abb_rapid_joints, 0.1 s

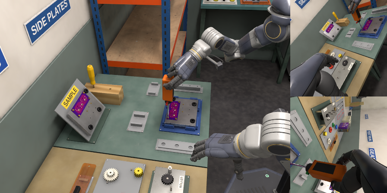R joints 68 47 -73 122 39 -67 -43, 511 -215 221, 66 -33 -67, 46 89 3, 36, tips 15 22 124, 23 72 125, 6 73 125, -11 43 56, -22 42 51. L joints 33 51 -19 99 57 -115 -28, 480 221 252, 0 0 -100, -62 78 0, 96, tips 15 12 123, 21 -106 124, 4 -106 125, -13 -107 122, -28 -104 102. Torso joints 585. Base. Camera 722 635 864, -10 -77 -63, -98 17 -6
T_ROB_R: MoveAbsJ [67.6,46.5,-72.8,122.2,38.8,-67.1,-43.1], vmax, fine, tool0;
T_ROB_R: g_MoveTo 35.9;
T_ROB_R: Set_thumb [14.7,21.6,123.9];
T_ROB_R: Set_index [23.2,72.2,125.4];
T_ROB_R: Set_middle [6.3,72.8,125.3];
T_ROB_R: Set_ring [-10.5,43.4,55.5];
T_ROB_R: Set_little [-22.2,42.0,50.9];
T_ROB_L: MoveAbsJ [32.5,51.2,-19.3,98.8,57.2,-115.5,-28.4], vmax, fine, tool0;
T_ROB_L: g_MoveTo 96.0;
T_ROB_L: Set_thumb [15.0,12.0,123.1];
T_ROB_L: Set_index [21.1,-105.7,124.2];
T_ROB_L: Set_middle [4.0,-106.2,125.3];
T_ROB_L: Set_ring [-12.5,-106.9,121.5];
T_ROB_L: Set_little [-28.1,-104.4,102.2];
Set_torso [585.4];
Set_base [0.0,0.0,0.0];

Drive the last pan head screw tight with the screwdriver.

T_ROB_R: MoveAbsJ [67.7,46.3,-73.1,121.8,38.7,-67.0,-43.2], vmax, fine, tool0;
T_ROB_R: g_MoveTo 20.6;
T_ROB_R: Set_thumb [20.5,55.7,111.9];
T_ROB_R: Set_index [21.7,54.9,121.2];
T_ROB_R: Set_middle [5.4,55.0,119.3];
T_ROB_R: Set_ring [-10.3,43.1,55.5];
T_ROB_R: Set_little [-21.5,41.2,51.2];
T_ROB_L: MoveAbsJ [32.5,51.3,-19.3,98.7,57.2,-115.4,-28.4], vmax, fine, tool0;
Set_base [0.1,0.1,0.0];
